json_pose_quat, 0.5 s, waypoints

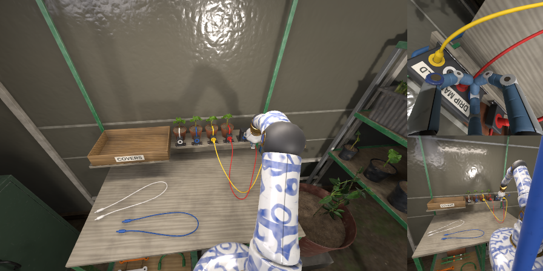R 693 -211 198, 46 -18 -87, -19 94 -29, 0, tips 0 -12 133, 6 2 134, -4 1 134. Base. Camera 23 142 795, 78 -8 -62, -10 -99 0
{"arm": {"position": [0.693, -0.211, 0.198], "rotation": [0.224, -0.126, 0.958, -0.124], "gripper": 0.000, "thumb": [0.000, -0.012, 0.133], "index": [0.006, 0.002, 0.134], "middle": [-0.004, 0.001, 0.134]}, "base": [0.000, 0.000, 0.000]}

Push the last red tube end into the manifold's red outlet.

{"arm": {"position": [0.705, -0.212, 0.198], "rotation": [0.228, -0.129, 0.957, -0.124], "gripper": 0.029, "thumb": [0.000, 0.010, 0.113], "index": [-0.024, -0.014, 0.097], "middle": [0.026, -0.015, 0.095]}}
